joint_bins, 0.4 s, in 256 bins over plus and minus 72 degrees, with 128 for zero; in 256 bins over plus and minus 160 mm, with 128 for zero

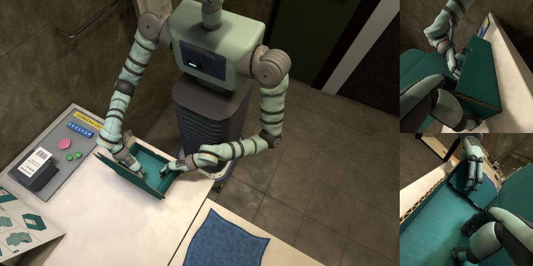R joints 39 23 -25 87 85 -91 -13, 499 -82 835, 1 0 -100, 28 96 0, 30, tips 12 18 105, 18 61 105, 3 61 105. L joints 16 22 -28 113 48 -56 -14, 458 51 851, 46 -16 -87, -40 84 -37, 34, tips 13 -17 104, 17 -62 105, 3 -66 105. Torso joints 264. Base. Camera 656 327 1757, -42 -26 -87, -50 87 -2

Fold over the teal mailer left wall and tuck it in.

128 128 128 128 128 128 128 99 129 128 128 128 128 128 128 128 128 135 135 124 126 139 123 120 35 128 122 126 128 133 126 128 131 127 128 128 128 128
